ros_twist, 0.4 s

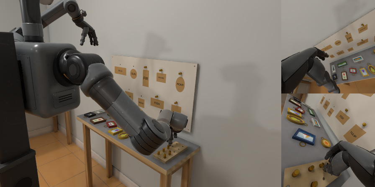R 532 -370 64, 10 5 -99, 88 47 11, 17, tips 16 30 124, 25 64 125, 6 63 124, -13 40 67. L 504 169 584, 0 0 -100, -100 0 0, 96, tips 17 13 122, 29 -106 123, 6 -107 125, -18 -107 121. Base. Camera -380 -667 596, 85 46 -26, 48 -88 2

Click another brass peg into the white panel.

right_twist: {linear: {x: -0.005, y: 0.003, z: -0.023}, angular: {x: 0.00, y: 0.00, z: -0.02}}
right_gripper: {position: 0.017}
right_thumb: {thumb_x: 0.000, thumb_y: 0.000, thumb_z: 0.000}
right_index: {index_x: 0.000, index_y: 0.000, index_z: 0.000}
right_middle: {middle_x: 0.000, middle_y: 0.000, middle_z: 0.000}
right_ring: {ring_x: 0.000, ring_y: 0.000, ring_z: 0.000}
left_twist: {linear: {x: 0.000, y: 0.000, z: 0.000}, angular: {x: 0.00, y: 0.00, z: 0.00}}
left_gripper: {position: 0.096}
left_thumb: {thumb_x: 0.000, thumb_y: 0.000, thumb_z: 0.000}
left_index: {index_x: 0.000, index_y: 0.000, index_z: 0.000}
left_middle: {middle_x: 0.000, middle_y: 0.000, middle_z: 0.000}
left_ring: {ring_x: 0.000, ring_y: 0.000, ring_z: 0.000}
cmd_vel: {linear: {x: 0.000, y: 0.000}, angular: {z: 0.000}}
